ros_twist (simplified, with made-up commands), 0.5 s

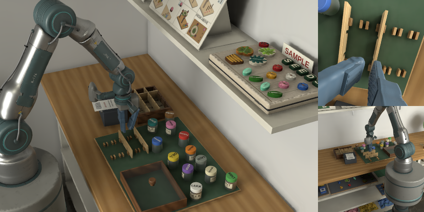R 450 -190 93, 1 -1 -100, -73 68 -1, 12. Base. Camera -811 -1006 1201, 74 39 -56, 47 -88 1

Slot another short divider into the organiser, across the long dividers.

twist: {linear: {x: -0.037, y: -0.013, z: -0.035}, angular: {x: 0.00, y: 0.00, z: 0.14}}
gripper: {position: 0.012}
cmd_vel: {linear: {x: 0.000, y: 0.000}, angular: {z: 0.000}}
